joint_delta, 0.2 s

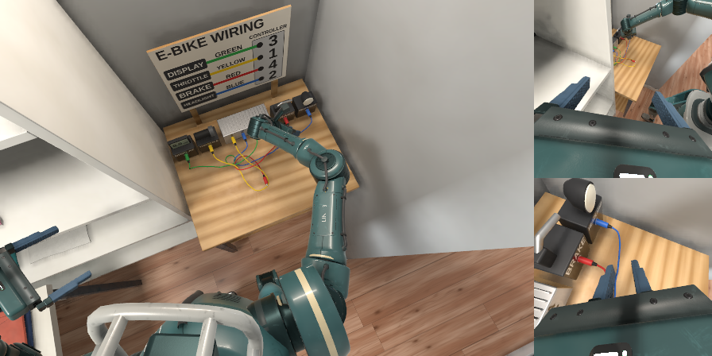R joints 79 35 -110 61 55 -83 -85, 571 -433 910, 7 -68 -73, -84 -43 32, 30. L joints 32 50 17 133 -72 97 -14, 336 212 1252, 34 -75 -56, -94 -33 -13, 110. Torso joints 483. Base. Camera 159 -172 1836, 29 -10 -95, -37 -93 -1

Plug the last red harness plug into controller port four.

R481453542435549420600500 L500500500500500500500500 B500500500
